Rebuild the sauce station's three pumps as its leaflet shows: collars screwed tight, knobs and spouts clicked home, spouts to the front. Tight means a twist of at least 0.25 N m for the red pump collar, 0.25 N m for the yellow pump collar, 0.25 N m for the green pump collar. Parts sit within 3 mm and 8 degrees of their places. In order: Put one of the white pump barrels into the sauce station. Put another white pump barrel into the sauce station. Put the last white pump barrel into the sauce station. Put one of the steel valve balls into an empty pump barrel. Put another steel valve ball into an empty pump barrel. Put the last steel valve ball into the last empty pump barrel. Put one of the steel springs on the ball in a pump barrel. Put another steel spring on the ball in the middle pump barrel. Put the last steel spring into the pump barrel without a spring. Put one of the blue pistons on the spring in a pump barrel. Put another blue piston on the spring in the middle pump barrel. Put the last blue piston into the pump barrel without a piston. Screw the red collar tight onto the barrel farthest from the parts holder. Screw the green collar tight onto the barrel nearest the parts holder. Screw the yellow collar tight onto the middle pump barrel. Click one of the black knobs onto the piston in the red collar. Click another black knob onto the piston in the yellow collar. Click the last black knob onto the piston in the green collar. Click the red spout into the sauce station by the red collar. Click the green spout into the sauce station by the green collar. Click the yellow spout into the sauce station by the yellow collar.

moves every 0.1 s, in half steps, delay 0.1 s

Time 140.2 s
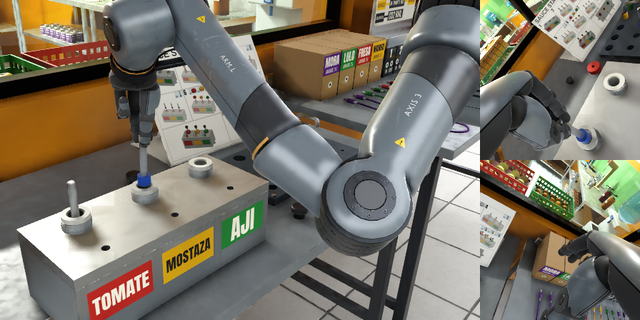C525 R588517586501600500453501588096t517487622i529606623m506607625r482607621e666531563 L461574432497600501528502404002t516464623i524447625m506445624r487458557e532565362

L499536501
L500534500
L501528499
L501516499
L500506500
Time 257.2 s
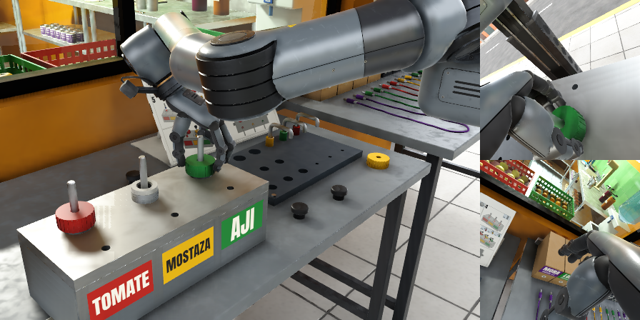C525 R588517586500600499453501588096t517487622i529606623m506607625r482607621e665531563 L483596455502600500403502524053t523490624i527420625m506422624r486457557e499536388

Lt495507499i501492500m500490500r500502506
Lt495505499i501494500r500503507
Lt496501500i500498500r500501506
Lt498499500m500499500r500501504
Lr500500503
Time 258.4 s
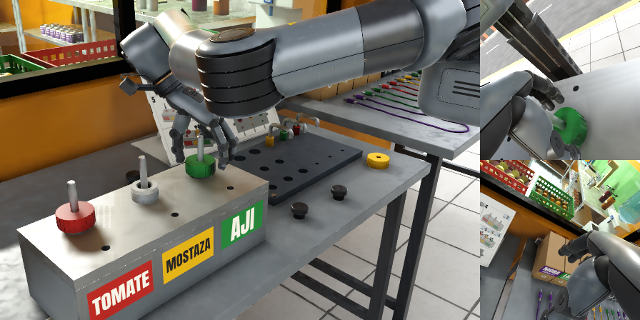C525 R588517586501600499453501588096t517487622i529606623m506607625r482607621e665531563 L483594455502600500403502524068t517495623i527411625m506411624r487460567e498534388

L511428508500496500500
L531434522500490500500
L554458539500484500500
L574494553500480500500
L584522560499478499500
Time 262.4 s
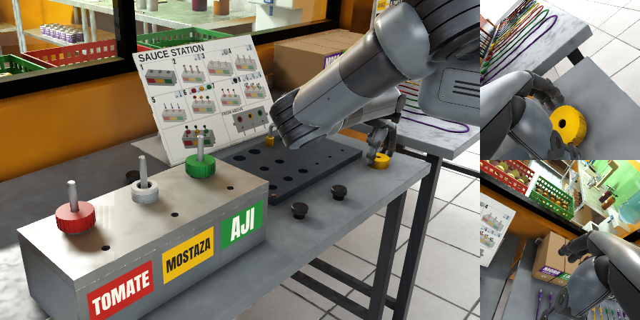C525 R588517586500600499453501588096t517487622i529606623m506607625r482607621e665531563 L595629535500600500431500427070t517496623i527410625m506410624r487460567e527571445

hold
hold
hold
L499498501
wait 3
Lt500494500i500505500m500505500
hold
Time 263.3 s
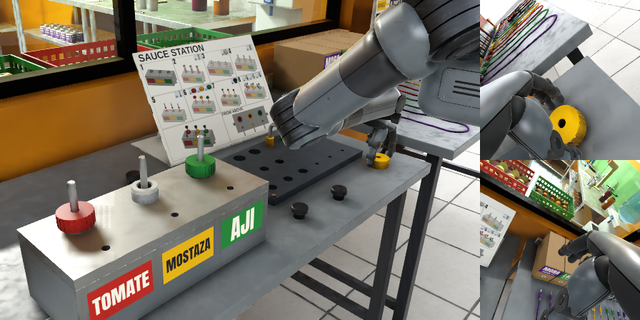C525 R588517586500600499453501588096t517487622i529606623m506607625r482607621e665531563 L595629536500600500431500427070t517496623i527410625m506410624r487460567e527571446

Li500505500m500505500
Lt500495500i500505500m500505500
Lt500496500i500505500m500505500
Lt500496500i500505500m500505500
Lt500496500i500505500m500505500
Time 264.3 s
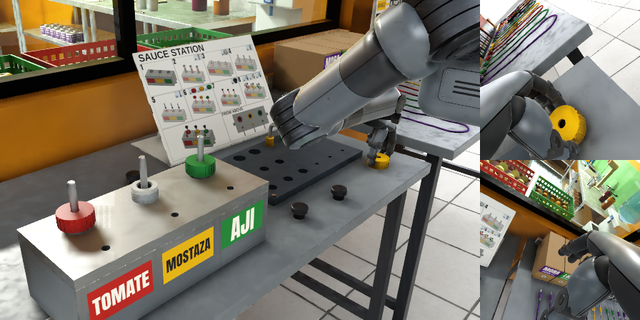C525 R588517586500600499453501588096t517487622i529606623m506607625r482607621e665531563 L595629535500600500431500427051t517488624i526421625m506421625r487460566e527571446

L499492499t501483498i499509499m500509498r500500497
L499472499500498500500i499510499r500500497
L494446497500494500500r500500497
L487422496500488500500r500500497
L477406492500482500500
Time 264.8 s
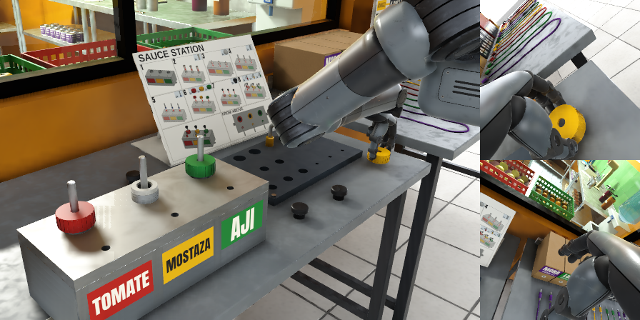C525 R588517586500600499453501588096t517487622i529606623m506607625r482607621e665531563 L595623535500600501433500426048t516486624i526421625m506421624r487460562e525570445

L465402487500480500500r500499497
L450406482500480500500
L440414478499482499500
L432420475497482500500r500499498
L426426472499480501500
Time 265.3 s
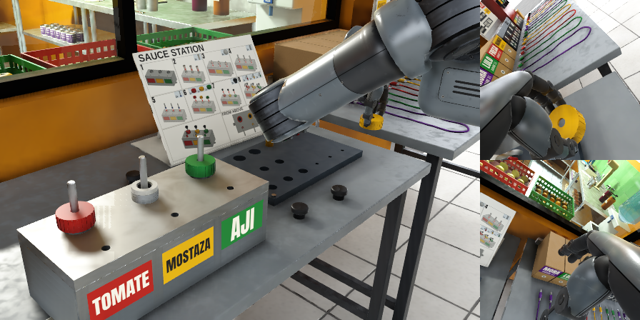C525 R588517586500600499453501588096t517487622i529606623m506607625r482607621e665531563 L584599531500600501446501416048t516486624i526421625m506421624r487459558e517565440

L422432471499480501500
L416438468500480500500
L415442466499480499500
L411446465497480500500
L409450464499480501500e469468444
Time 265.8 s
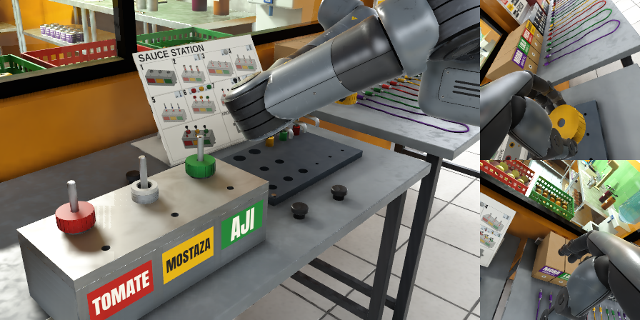C525 R588517586500600499453501588096t517487622i529606623m506607625r482607621e665531563 L563580523500600501463501407048t516486624i526421625m506421624r487458556e507559427

L411454462499480501500
L411456459497480500500
L411458457499480499500
L411464451500482500500t502483498r500499500
L411470445499482501500
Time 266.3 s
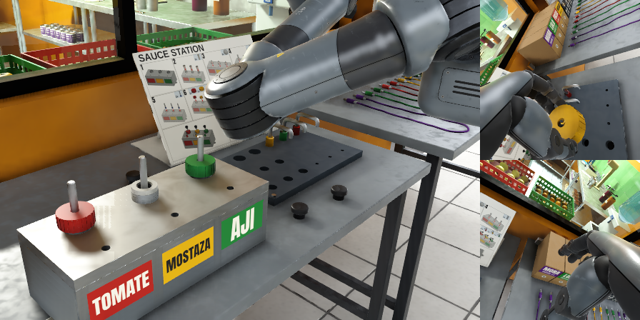C525 R588517586500600499453501588096t517487622i529606623m506607625r482607621e665531563 L541569514500600500480500402048t516486624i526421625m506421624r487458556e500552411

L413474442499480501500
L415478438500480500500
L416484434500480500500
L418490433497480500500
L422494428497480500500
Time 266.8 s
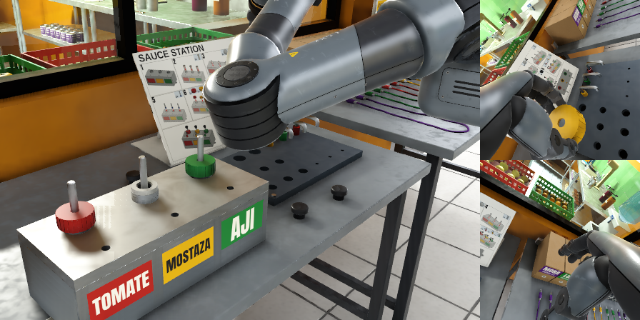C525 R588517586500600499453501588096t517487622i529606623m506607625r482607621e665531563 L514561497500600501500501400048t517486624i526421625m506421624r486457556e501546388

L425500425499480501500
L427506423499480501500
L430510420500482500500
L432514418500482500500
L433520417497480500500
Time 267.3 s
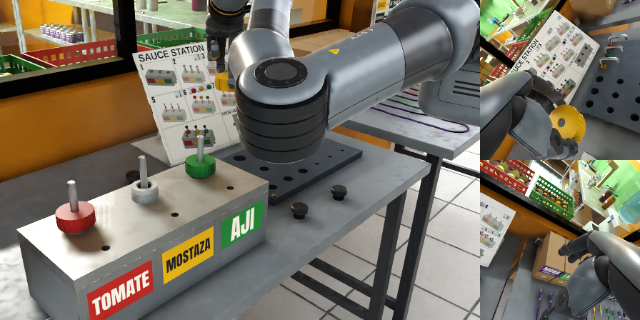C525 R588517586500600499453501588096t517487622i529606623m506607625r482607621e665531563 L494562476500600501518501402048t517486624i526421625m506421624r486457556e511539367

L436522417497480500500
L436522417499480501500
L437522415499480501500
L437522415499480499500
L437522418499480499500
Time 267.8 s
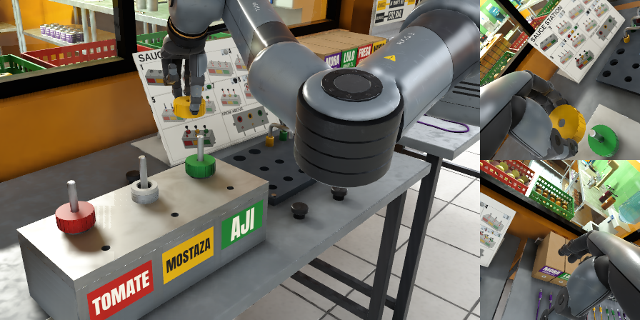C525 R588517586500600499453501588096t517487622i529606623m506607625r482607621e665531563 L476567454500600501536501407048t517486624i526421625m506421624r486457556e524539353

L439522420499480501500
L447518431499484501500
L462514448499488501500
L477508469499492501500
L490504487
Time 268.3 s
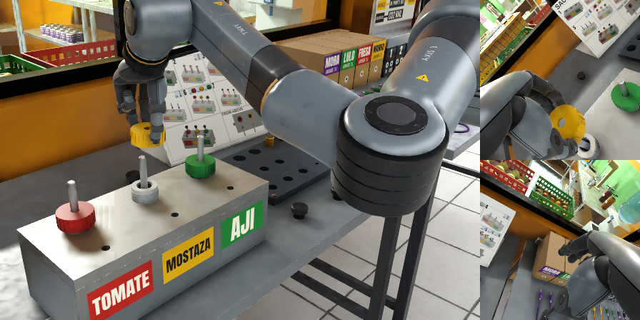C525 R588517586500600499453501588096t517487622i529606623m506607625r482607621e665531563 L461572434500600501550500414048t517486624i526421625m506421624r486457556e532543348

hold
L501500501499500499500
hold
hold
L500514500
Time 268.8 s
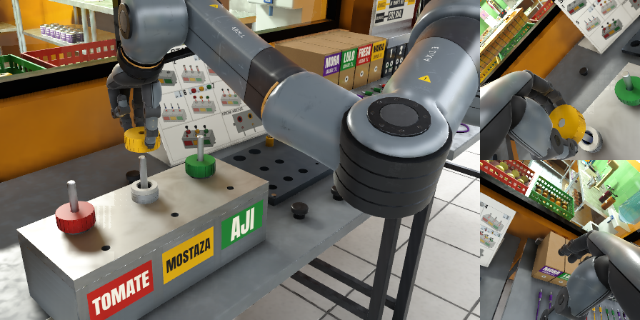C525 R588517586500600499453501588096t517487622i529606623m506607625r482607621e665531563 L460573432500600500552500414048t517486624i526421625m506421624r486457556e532543348

L499528499503500500500
L500538497
L500538497
L499532499
L500526500
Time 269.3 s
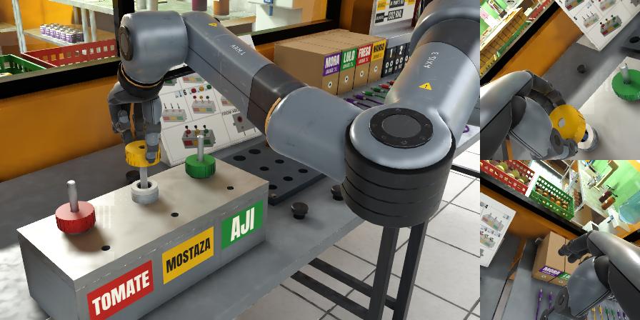C525 R588517586501600499453501588096t517487622i529606623m506607625r482607621e665531563 L460580432500600501552501414048t517486624i526421625m506421624r486457556e534546348

L500524500
L500526500
L500534500
L500540500t503483498m500508499
L500536500
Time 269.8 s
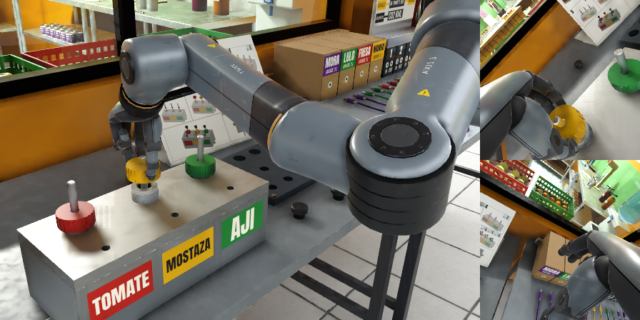C525 R588517586500600499453501588096t517487622i529606623m506607625r482607621e665531563 L460588432500600501552501414048t517486624i526421625m506421624r486457556e535548348

L500528500
L500514500
L503504500
hold
hold
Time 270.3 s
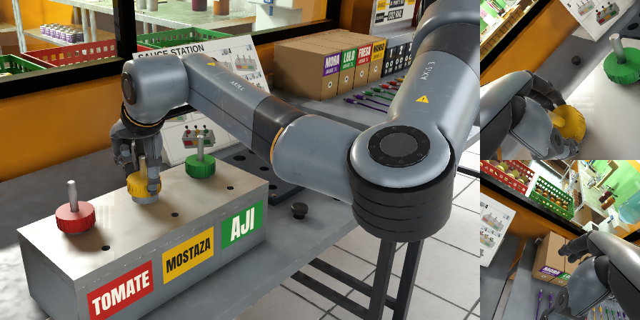C525 R588517586500600500453501588096t517487622i529606623m506607625r482607621e665531563 L460594432500600501552501414048t518486624i526421625m506422625r486457556e536550349

L501504501501520499500
L501504501501544499500
L501504501499570499500t501483497
L500504503499588499500
L501504504500598497500
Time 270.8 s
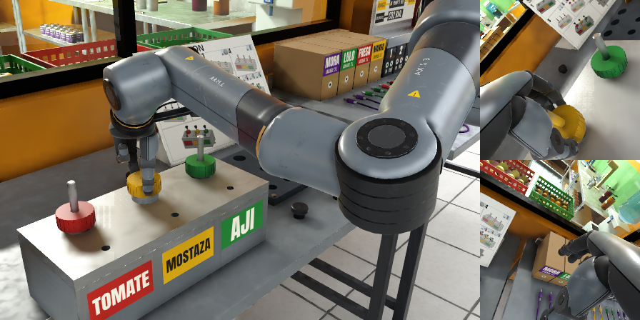C525 R588517586500600500453501588096t517487622i529606623m506607625r482607621e665531563 L460594432500600501524501403048t518486624i526421625m506422625r486457556e531548351

L501504504501600499500
L501504504501600499500
L501502504499598499500
L503502506499598499500
L503502506499596499500e444474565
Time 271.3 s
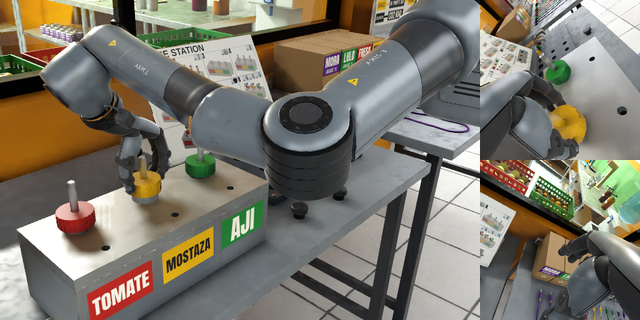C525 R588517586500600500453501588096t517487622i529606623m506607625r482607621e665531563 L460594432501600500439500421048t518487623i526422625m506423625r486457556e514548366

L503502506499580499500t499482498i500507499m500505499e454456547
L503502506500558500500e468460530
L501502504500532500500
hold
hold
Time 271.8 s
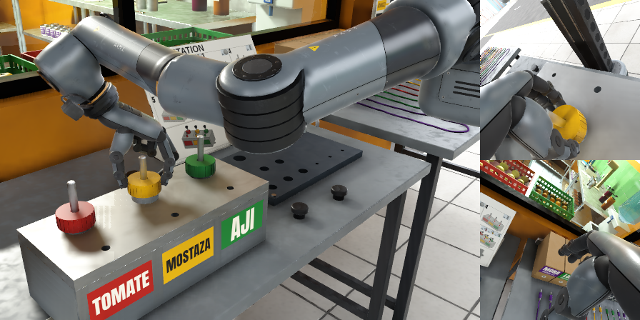C525 R588517586500600500452501588096t517487622i529606623m506607625r482607621e665531563 L460594432500600499404500471048t518488624i526422625m506423625r486457556e504541377

L503502506501500499500t499486498i500505499m500504499e499492499
L503502506501498499500t500496500i500502500m500501500e497486497
Lt500501500i500499500m500499500e499490499
L501502504500496500500t500501500i500499500
L501502501500478500500t500501500i500498500m500498500
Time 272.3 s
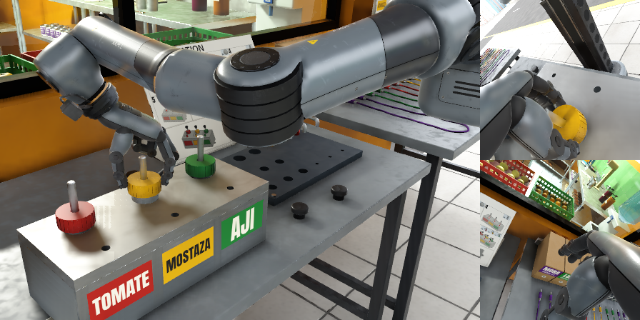C525 R588517586501600500453501588096t517487622i529606623m506607625r482607621e665531563 L460594433501600499404501471051t519489624i526421625m506423625r486457556e504539377

L500500497500454500500t500501500i500497500m500497500e515484465
R500498497 L500498492500424500500t500504500i501494500m500492500r500501502
R499498496 L500496492501400501500t499507500i501492500m500491500r500501505e548470420
R500498497 L501496493503388500500t499505500r500503507
L500496497503386500500t499501500r500502507
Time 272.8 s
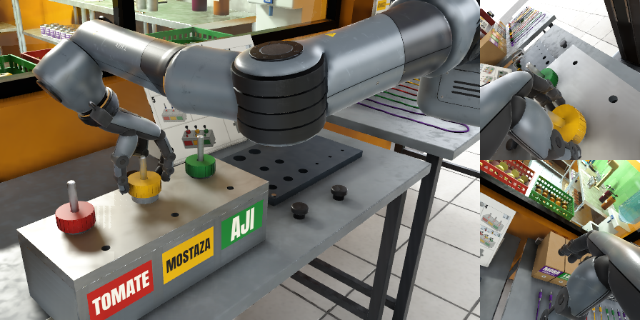C525 R587517586501600499453501588096t517487622i529606623m506607625r482607621e665531563 L460594432501600499433500426062t518494624i527415625m506415625r487458558e510534365

L500496500501386501500r500501505
L501498504501392501500r500500503e544366470
R503502503 L503500508503420500500r500500502
L503500506503450500500
L500500503500464500500
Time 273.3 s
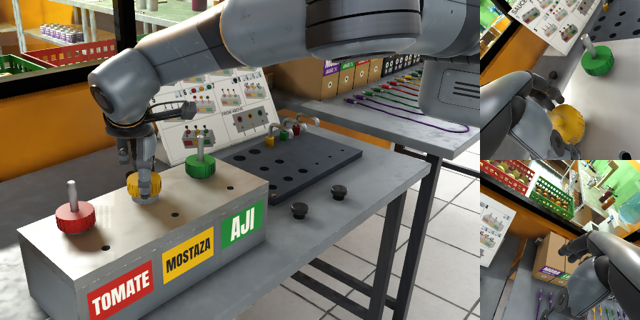C525 R588517586500600500453501588096t517487622i529606623m506607625r482607621e665531563 L460594432501600500523500403067t517495624i527412625m506412625r487460566e522509353

L499502499499466501500
L499502499500464503500
L500500500501464501500
L501498501501466501500e503472511
L501498501500468500500
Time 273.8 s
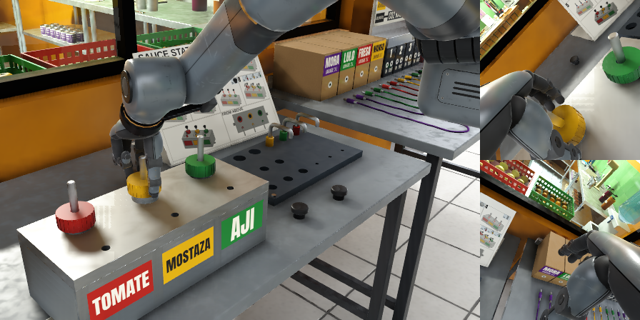C525 R588517586501600500453501588096t517487622i529606623m506607625r482607621e665531563 L460594432500600501554500416067t517495624i527412625m506412625r487460567e523496358

L501500501501468499500
L500500500503468500500
L499500501501468501500
L499498501501468501500
L499498501501468501500
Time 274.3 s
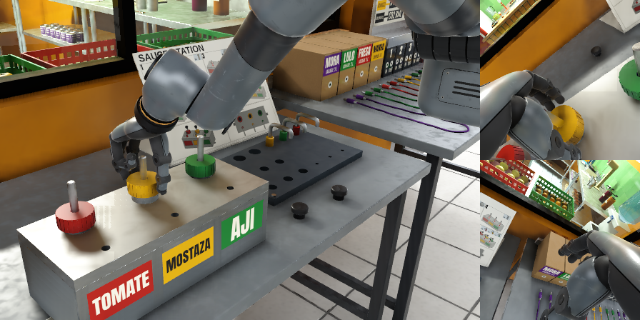C525 R588517586501600499453501588096t517487622i529606623m506607625r482607621e665531563 L460594432501600501576500435067t517495624i527412625m506412625r487460567e524495357

L500500500500450500500
L500500500500420500500
L500498500500410500500
L501498499500422500500
L501500499500448500500
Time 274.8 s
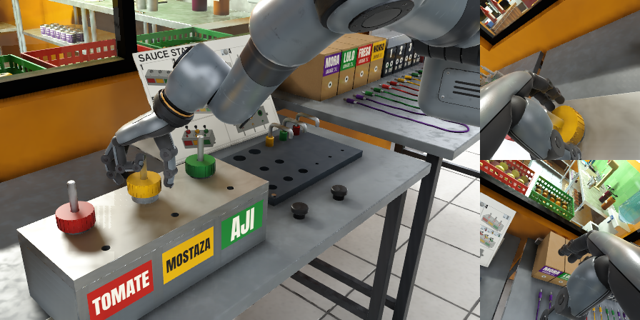C525 R588517586500600499453501588096t517487622i529606623m506607625r482607621e665531563 L460594432500600502599501487067t517495624i527412625m506412625r487460567e522506354

L501500501499476501500
hold
hold
hold
hold
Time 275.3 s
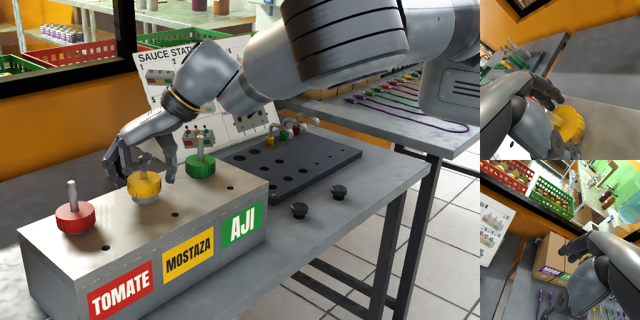C525 R588517586500600499453501588096t517487622i529606623m506607625r482607621e665531563 L460594432499600501599501511067t517495624i527412625m506412625r487460567e520516354

Lt499498500i500502500m500502500
Lt499495500i500505500m500505500
hold
Lt500495500i500505500m500505500
Lt500496500i500505500m500505500
Lt500496500i500505500m500505500
Lt500496500i500505500m500501500
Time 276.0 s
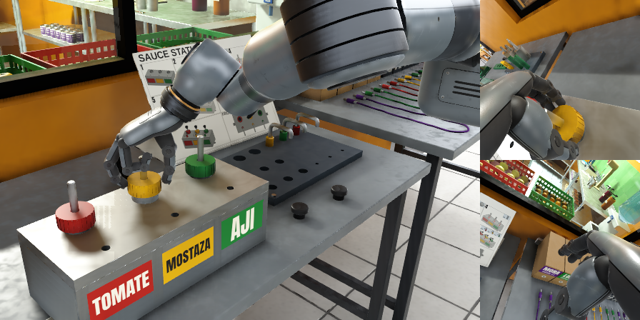C525 R588517586500600499453501588096t517487622i529606623m506607625r482607621e665531563 L460594432499600501599501511055t517489624i527418625m506418625r487460567e520516354

Lt500496500i500499500m500499500
Li500502500m500503500
Lt501490499i500505500m500507499r500500497
Lt501485498i499509499m500510498
Lr500500497e503516497
Lt501484498i499510499m500510498r500500497e508538489
Lr500500497e511556489
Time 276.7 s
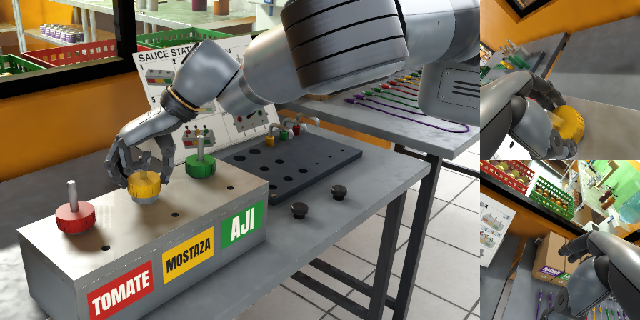C525 R588517586501600499453501588096t517487622i529606623m506607625r482607621e665531563 L460594432499600501599501511049t516486624i527420625m506420625r487460564e520518354

Lr500500497e514566491
Lr500500497e517568491
L501500499e520576497
L501500499t502484498r500499497e521578501
Le523580508
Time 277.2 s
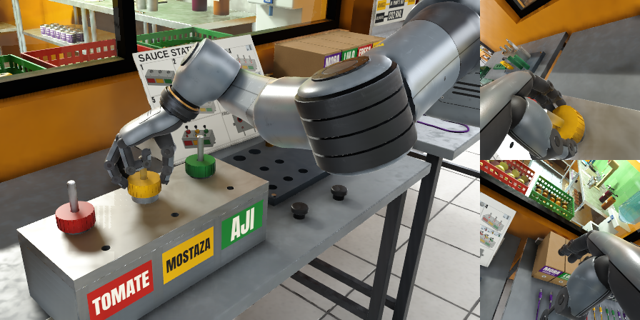C525 R588517586501600499453501588096t517487622i529606623m506607625r482607621e665531563 L460594432499600501599501510049t516486624i526421625m506420625r487460559e524535351

Le524580513
L501500496499508499500r500499499e525554506
L501502496499532499500e527508484
L503502497500560500500
R500498497 L503502497500590500500
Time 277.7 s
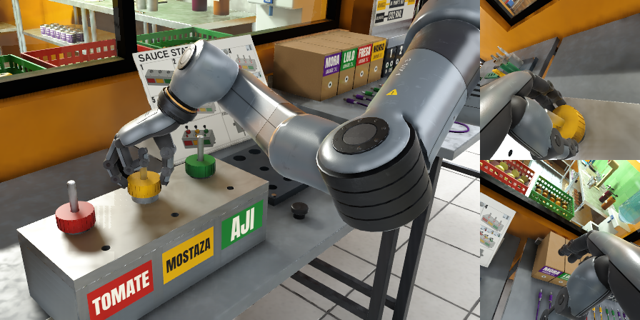C525 R588517586501600499453501588096t517487622i529606623m506607625r482607621e665531563 L460594432500600501600501494049t518486624i526421625m506421625r487458557e531549352

L503502497499602499500
L504502499500598500500
L504502499501592499500
L503502497500588497500e475446506
R503500500 L501502499499584499500
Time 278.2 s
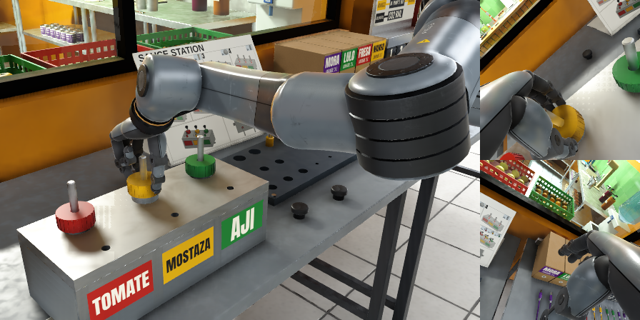C525 R587517586500600499453501588096t517487622i529606623m506607625r482607621e665531563 L460594432500600501559500420048t517485624i527420625m506420625r487458557e533532345

L501502499501586499500
L503502497501598499500
L503502497500610497500
L501502499499614499500
L501500499499614499500
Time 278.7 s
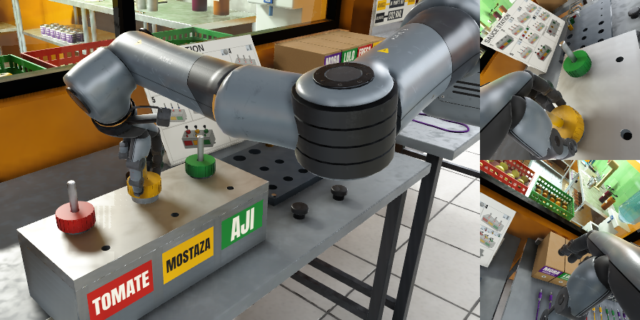C525 R588517586500600500453501588096t517487622i529606623m506607625r482607621e665531563 L460594431501600501473501404049t516485624i526421625m506420625r487458557e522537354

L503500497499614499500e433520585
L501500499499608499500
L501500499497588500500e454482561
L501500499497562500500e468466538
L501500496499530501500
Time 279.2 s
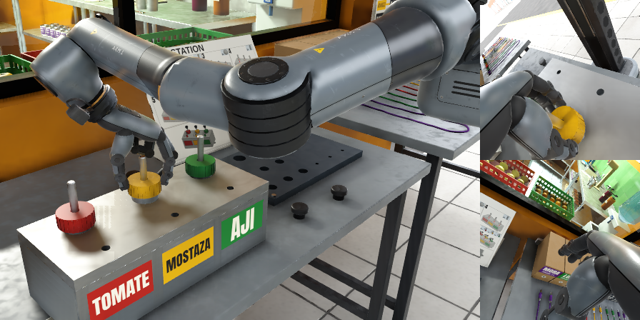C525 R587517586501600500453501588096t517487622i529606623m506607625r482607621e665531563 L460594432501600500407501464049t517487624i526422625m506422624r487458557e506541374

hold
hold
Lt500488499i500504499m500505499r500499500
Lt500496500i500501500m500501500r500499500
Lt500501500i500499500m500499500r500501500
L501500499500492500500t500501500i500499500m500499500r500501500
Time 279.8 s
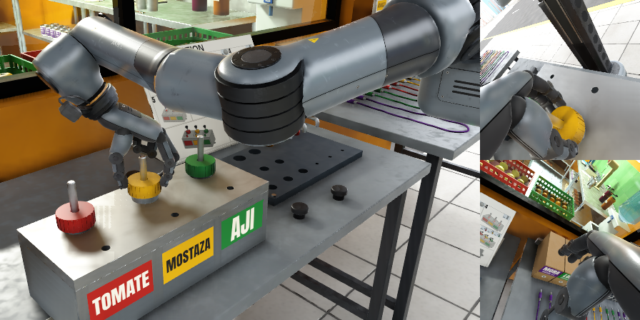C525 R588517586501600499453501588096t517487622i529606623m506607625r482607621e665531563 L460594431501600499404501472050t516488624i526422625m506422625r486457557e504538376

L500500500500474500500t500501500i500498500m500498500
L500500500500454500500t501502500i500497500m500497500
L500500500500424500500t501505500i501493500m500493500r500500502e528476446
L499500499500400500500t501506500i501492500m500492500r500501505
L499498499500388500500t500504500m500494500r500501505
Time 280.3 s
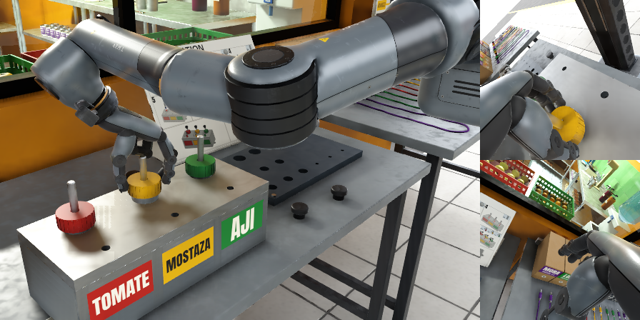C525 R588517586501600499453501588096t517487622i529606623m506607625r482607621e665531563 L460594432501600499419500441057t517491624i527418625m506418625r487458557e508536369

L500496500501386501500t500501500r500501506e556416426
L501496501501386501500r500500505
L503498503501392501500r500500504
L503500506501420501500
L501500504503450503500r500500501
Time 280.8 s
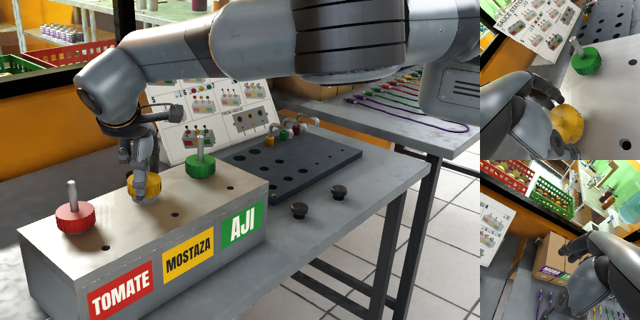C525 R588517586501600500452501588096t517487622i529606623m506607625r482607621e665531563 L460594431502600499510499401067t517495624i527412625m506412625r487460565e521512353

L499500501501464501500
L499502499500466500500
L499500499501466501500
L500500500501464501500
R500500500 L500500500501466501500e504474510
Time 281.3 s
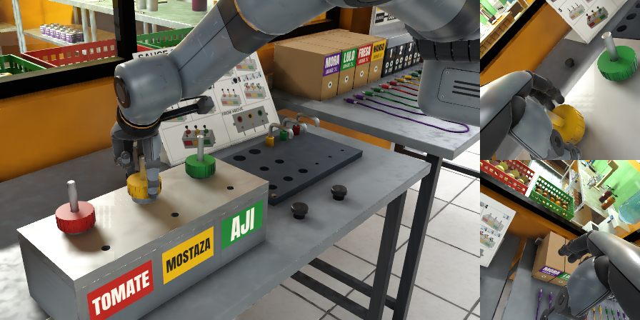C525 R588517586501600500453501588096t517487622i529606623m506607625r482607621e665531563 L460594431501600501548500412067t517495624i527412625m506412625r487460566e523497357

L501500501500468500500
L500498500500468500500
L499500501501466501500
L500500503501468501500
L500500503501468501500
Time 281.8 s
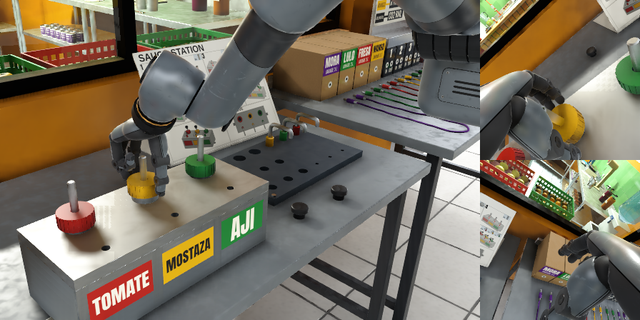C525 R588517586501600499453501588096t517487622i529606623m506607625r482607621e665531563 L460594431501600501572500431067t517495624i527412625m506412625r487460566e524495357

R501500501 L499498501501468501500
L500500500500450500500
L500500500500420500500
L500498500501410501500
L501500499500424500500
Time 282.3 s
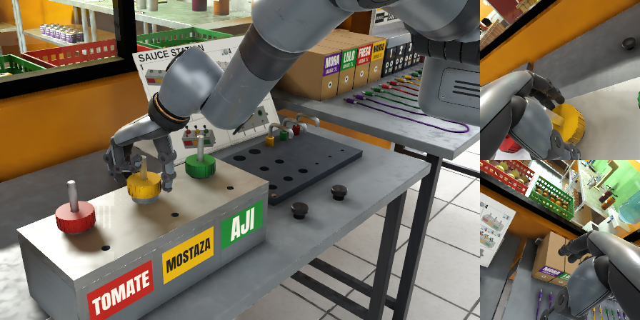C525 R588517586500600499453501588096t517487622i529606623m506607625r482607621e665531563 L460594432500600501596501471067t517495624i527412625m506412625r487460566e523501355

L501500499500448500500
L501500501500476500500
hold
hold
L501500499499500499500
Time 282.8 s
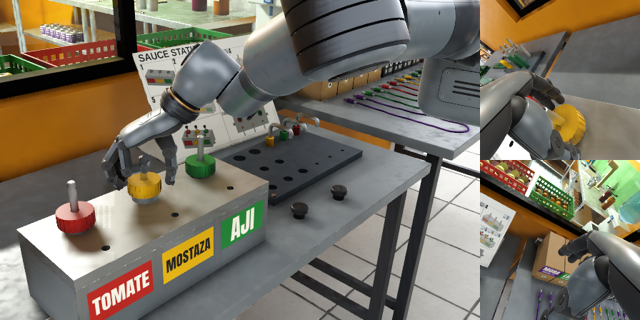C525 R588517586501600499453501588096t517487622i529606623m506607625r482607621e665531563 L460594432499600502599501511067t517495624i527412625m506412625r487460566e520515354

L500500500
hold
L500500500
Lt500496500i500505500m500505500
hold
